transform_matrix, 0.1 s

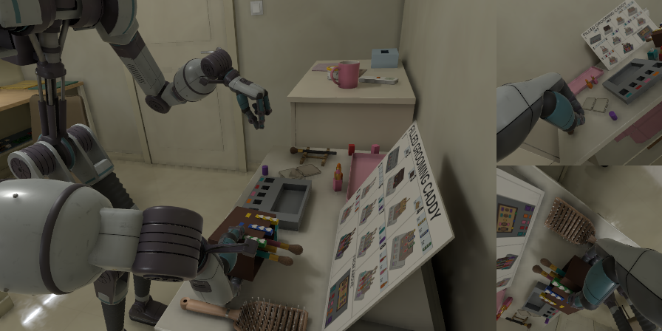R 649 -317 88, -2 97 -24, -6 -25 -97, 64, tips 22 16 153, 30 100 155, 6 101 154. L 533 249 153, 22 -4 -97, -96 17 -23, 0, tips 21 -48 153, 25 -65 155, 9 -54 86. Base. Camera 864 -794 528, -31 84 -44, 95 31 -7
right matrix: 0.998 -0.064 -0.024 0.649 0.007 -0.245 0.969 -0.317 -0.068 -0.967 -0.244 0.088; gripper: 0.064; thumb: 0.022 0.016 0.153; index: 0.030 0.100 0.155; middle: 0.006 0.101 0.154
left matrix: -0.178 -0.958 0.224 0.533 -0.984 0.174 -0.038 0.249 -0.002 -0.227 -0.974 0.153; gripper: 0.000; thumb: 0.021 -0.048 0.153; index: 0.025 -0.065 0.155; middle: 0.009 -0.054 0.086
base: 0.000 0.000 0.000

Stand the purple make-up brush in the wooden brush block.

right matrix: 0.994 -0.101 -0.029 0.650 0.004 -0.240 0.971 -0.316 -0.105 -0.966 -0.238 0.089; gripper: 0.049; thumb: 0.026 0.053 0.145; index: 0.029 0.076 0.150; middle: 0.006 0.089 0.151
left matrix: -0.179 -0.958 0.224 0.533 -0.984 0.174 -0.039 0.249 -0.002 -0.228 -0.974 0.153; thumb: 0.022 -0.051 0.152; index: 0.026 -0.062 0.154
